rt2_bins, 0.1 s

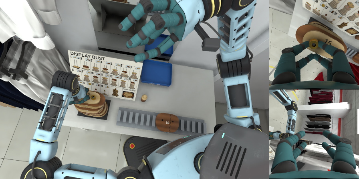R 365 142 767, -12 96 -25, -2 25 97, 44, tips 19 -30 131, 19 30 131, -19 30 131, -19 -30 131. L 468 338 269, 0 0 -100, -4 -100 0, 17, tips 19 16 130, 19 -18 131, -19 -6 126, -19 5 127. Base. Camera 203 226 1006, 28 -20 -94, -35 -93 9

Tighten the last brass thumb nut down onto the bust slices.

0 128 128 128 128 128 128 152 128 128 128 128 128 128 128 128 128 128 128 128 130 130 128 130 128 87 248 128 128 128 128 128 128 128 128 128 128 128 128 128 128 128
